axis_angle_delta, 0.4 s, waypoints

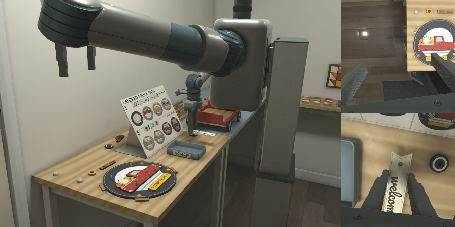R 321 -383 70, 0 0 -100, -8 -100 0, 37. L 484 328 480, 0 0 -100, 0 -100 0, 128. Base. Camera -116 1121 636, 33 -90 -29, -93 -36 2

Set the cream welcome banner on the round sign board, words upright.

right position: 4.1 16.4 0.9; rotation: 0.01 0.01 1.00 28.0; gripper: 0.0
left position: 0.2 0.1 -0.1; rotation: -0.67 0.74 -0.02 0.1
base: 0.0 0.0 0.0
